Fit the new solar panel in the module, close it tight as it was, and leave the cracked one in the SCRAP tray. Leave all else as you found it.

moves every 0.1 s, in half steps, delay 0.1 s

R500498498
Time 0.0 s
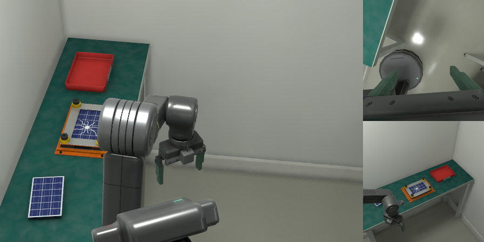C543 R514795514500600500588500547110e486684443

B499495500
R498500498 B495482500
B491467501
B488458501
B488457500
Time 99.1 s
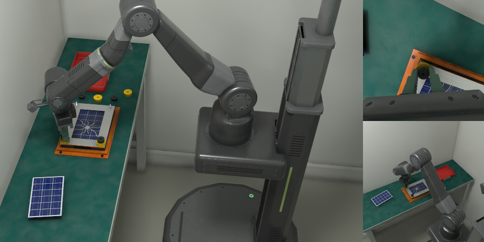C543 R420835588500600500452500588023e484709584

R502498500500382500500
R502498500500382500500
R502498500500380500500
R502498500500380500500
R502498500500382500500
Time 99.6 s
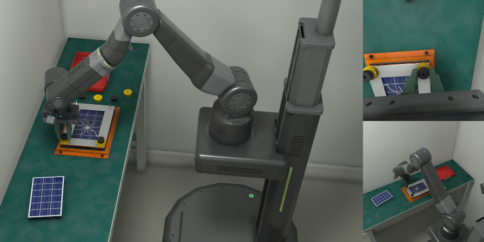C543 R420835588500600500400500494023e484709584

R502498500500382500500
R502498500500382500500
R502498500500388500511
R502498500500420500500
R502498500500456500500
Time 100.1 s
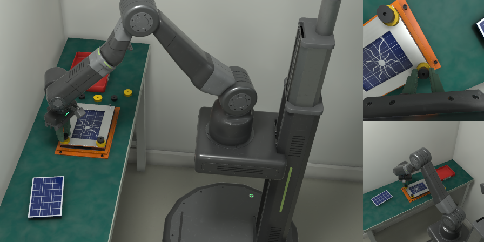C543 R419835588500600500460500408023e484709584

R502498500500482500500
R502500502
hold
R502498502500500500500
R502498500
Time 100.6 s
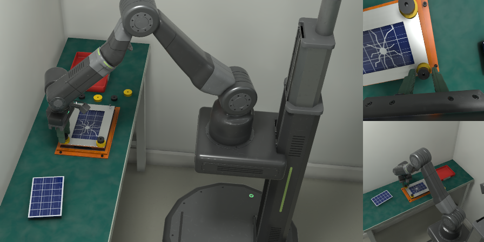C543 R420835588500600500480500402034e484709584

hold
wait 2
R502498500500550500500
R502498500500600500500
R502498502500616502500
R502498502500618502500
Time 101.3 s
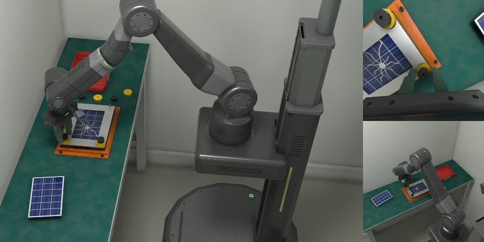C543 R420835588500600500437500423034e484709584

R502498500498618500500
R500498500498618500500
R500500502500618500500
R502500502500618500500
R502498500500618500500
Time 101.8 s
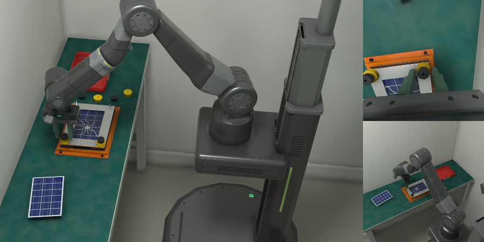C543 R419835588500600500403500523034e484709584

R502498500500618500500
R502498500500620500500
R502498500500620500500
R502498500500618500500
R502500500498618500500
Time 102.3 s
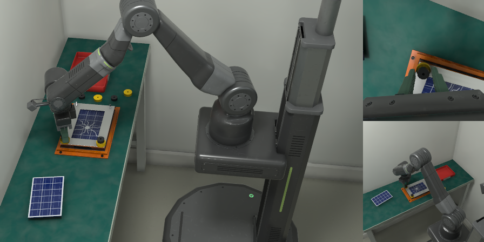C543 R420835588500600501479499598034e484709584

R502500500498618500500
R502498502500618500500
R502498502500618500500
R502498500500618500500
R502498500500618500500
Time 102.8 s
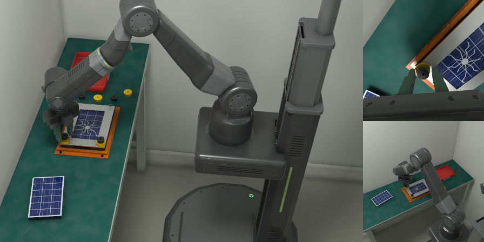C543 R420835588500600500579500561034e484709584

R500498500500618500500
R500498500500618500500
R502500500500618500500
R502500502500618502500
R502498502500612502483
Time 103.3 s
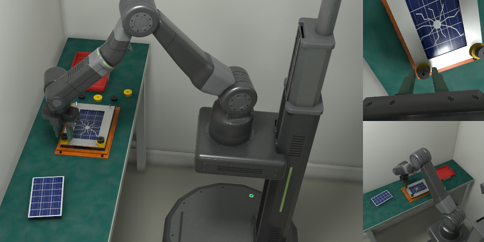C543 R420835588501600500589499455034e483709584

R502498500500580500500
R502498500500544500500
R502498500500518500500
R502498500500506500500
hold
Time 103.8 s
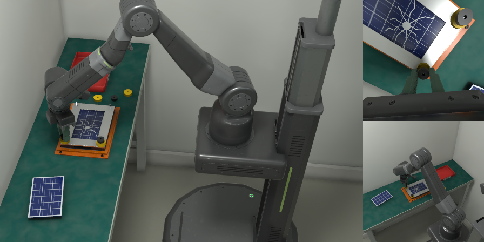C543 R420835588500600500555500416024e484709584

hold
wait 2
R502498500500450500500
R502498500500400500500
R502498500500382500500
R502498500500382500500
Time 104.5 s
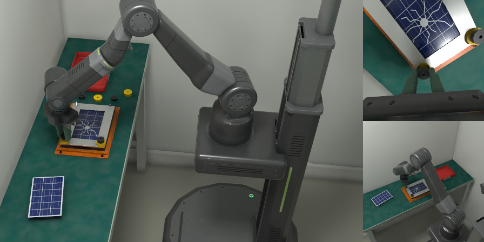C543 R420835588500600500587500451024e484709584

R502498500500382500500
R502498500500382500500
R502498500500382500500
R502498500500382500500
R502498500500380500500
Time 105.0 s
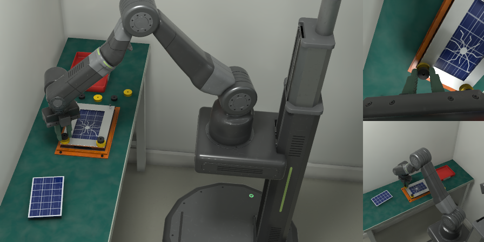C543 R419835588500600500582500557024e484709584

R502498500500380500500
R502498500500382500500
R502498500500382500500
R502498502500382500500
R502498502500382500500
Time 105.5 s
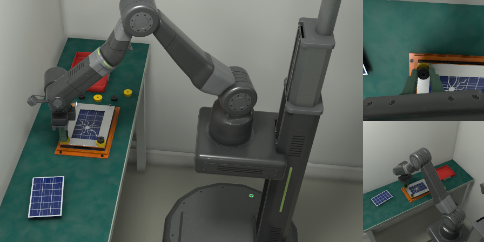C543 R419835588500600500483500599024e484709584

R502498502500382500500
R502498500500382500500
R502498500500382500500
R502498500500382500500
R502498502500380500500
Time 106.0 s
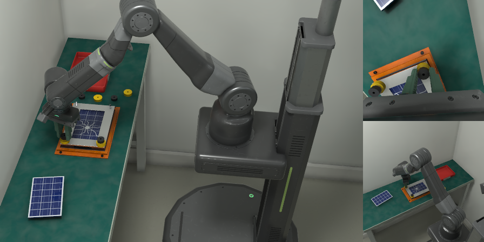C543 R420835588500600500404500528024e484709584

R502498502500380500500
R502498502500382500500
R502498500500382500500
R502498500500382500500
R502498500500388500510
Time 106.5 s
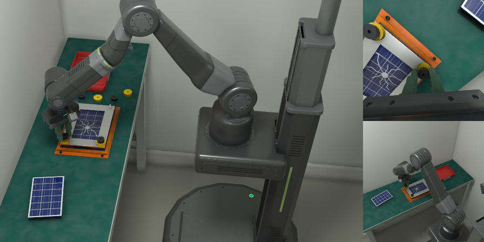C543 R420835588500600500434500425024e484709584

R502498500500420500500
R502498500500456500500
R502498500500482500500
hold
hold
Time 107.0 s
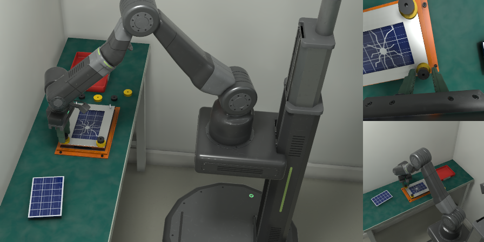C543 R420834588500600500479500402034e484709584

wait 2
R502500502500548502500
R502500502500598502500
R502498500500618500500
R500498500498618500500
R500498502500618500500
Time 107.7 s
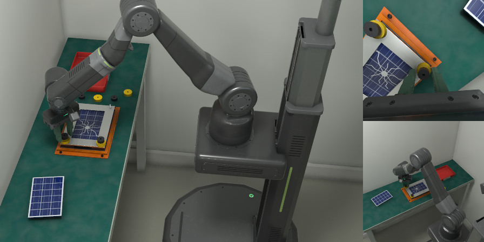C543 R420835588500600500421500439034e484709584

R502498502500618500500
R502498500500618500500
R502498500500618500500
R502500500500618500500
R502500500500618500500
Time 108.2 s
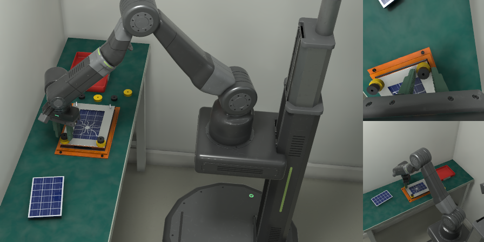C543 R420834588500600501410500544034e484709584

R502498502500620500500
R502498502500620500500
R502498500500618500500
R502498500500618500500
R502498500500618500500
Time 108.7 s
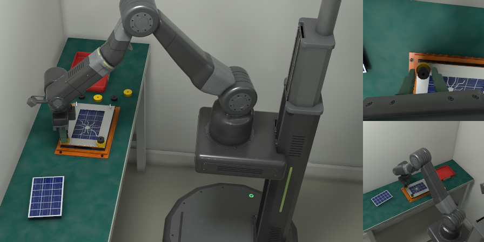C543 R420834588501600501502499600034e484709584

R502500502500618500500
R502500502500618502500
R502498500500618502500
R502498500500618500500
R500498500498618500500
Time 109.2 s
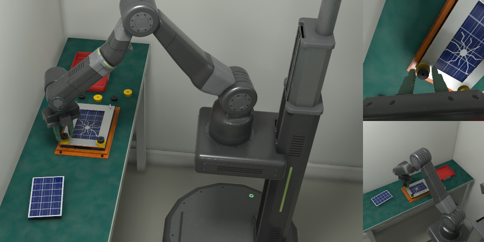C543 R420834588500600500591499542034e484709584

R500498500500618500500
R502498500500618500500
R502500500500618500500
R502498502500612500484
R502498502500580502500
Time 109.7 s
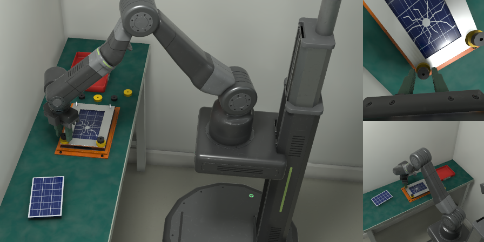C543 R420835588501600500578499437034e484709584

R502498500500544502500
R502498500500518500500
hold
hold
R502498500500500500500
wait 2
R502498500500450500500
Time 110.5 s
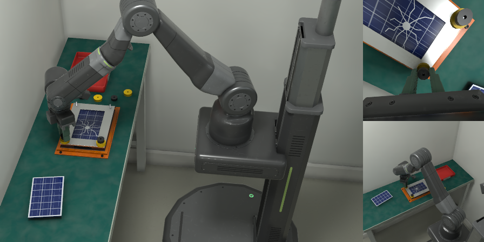C543 R420835588500600500555500417024e484709584

R502498500500400500500
R502498500500384500500
R502498500500382500500
R502498500500382500500
R502498500500382500500
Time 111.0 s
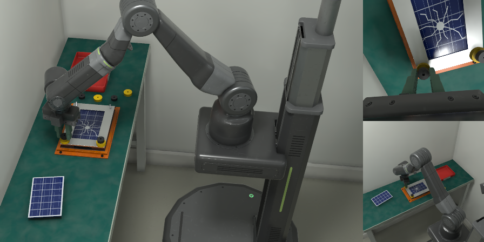C543 R420835588500600500599500483024e484709584

R502498500500382500500
R502498500500382500500
R502498500500382500500
R502498502500380500500
R502498502500380500500
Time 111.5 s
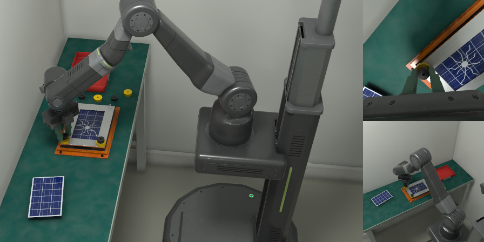C543 R419834588500600500558500581024e484709584

R502498502500382500500
R502498502500382500500
R502498502500382500500
R502498500500382500500
R502498500500382500500
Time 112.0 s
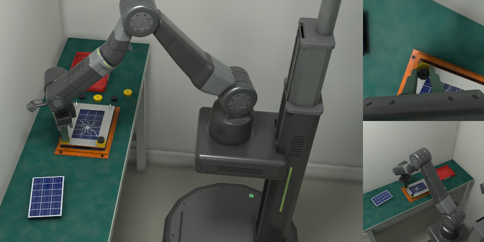C543 R419834588500600500452500587024e484709584

R502498500500382500500
R502498502500382500500
R502498502500382500500
R502498502500382500500
R502498500500380500500
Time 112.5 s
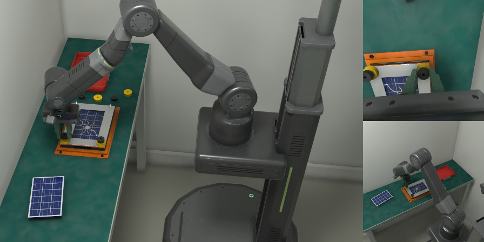C543 R420834588500600500400500495024e484709584

R502498500500388502500
R502496500500422502500
R500494500500460500500
R500494500500484500500
hold
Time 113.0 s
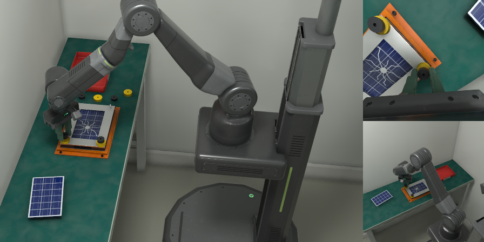C543 R420834588499600500436500423024e484708584

hold
hold
R502482502
R502468498500502498500
R502474488500512498500
